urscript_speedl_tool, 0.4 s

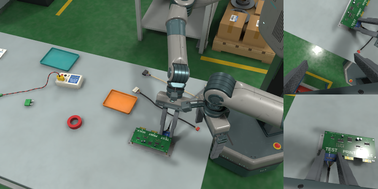R 53 1011 573, -19 84 -52, -94 0 34, 31. L 177 832 451, 0 100 0, -24 0 97, 128. Camera 1056, -4 79 61, 100 5 0

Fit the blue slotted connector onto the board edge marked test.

speedl(in_tool([-0.002, 0.002, -0.002, 0.00, -0.01, 0.00]), a=5) # right
rq_move(163) # right
speedl(in_tool([-0.002, 0.000, -0.001, 0.00, 0.00, 0.00]), a=5) # left
rq_move(0) # left
